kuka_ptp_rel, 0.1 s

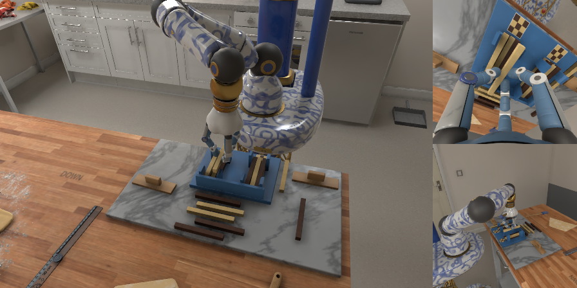R joints -109 -60 -82 122 -62 84 -38, 415 -43 91, 0 -5 -100, 2 100 -5, 15, tips 0 -17 147, 12 8 146, -13 8 146. Torso joints 563. Base. Camera 1013 133 625, -74 -24 -63, -29 96 -3

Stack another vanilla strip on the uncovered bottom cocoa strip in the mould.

PTP_REL {A1 0.10, A2 -0.23, A3 -0.40, A4 0.42, A5 -0.55, A6 -0.67, A7 0.23}
GRIP(11.5)
